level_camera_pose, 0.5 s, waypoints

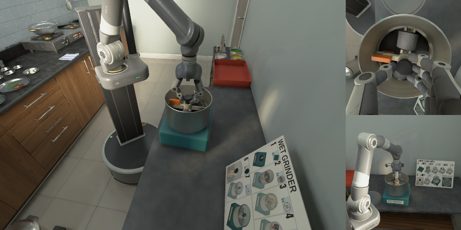R 57 477 671, 0 100 0, 99 0 -11, 37, tips 0 -29 176, 30 19 176, 0 32 178, -30 21 176. Base. Camera 727, -2 66 75, 100 3 0
R514619418500600500599500489037t500500500i500500500m500500500r500500500 B500500500

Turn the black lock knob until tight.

R515619418499600500541500409022t500515495i500498500m500486497r500498500
